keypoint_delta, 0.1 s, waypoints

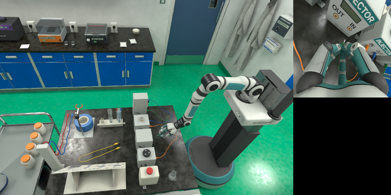R 219 1269 823, -74 66 -14, 1 21 98, 8, tips 0 -12 146, 10 -4 145, 7 9 146, -5 11 146, -11 -5 145. Base. Camera 1330, 5 71 70, 100 -8 0

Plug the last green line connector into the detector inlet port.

R487498487504510525509507510t500503499i497501498m497496497r501496498l503503498 B500500500
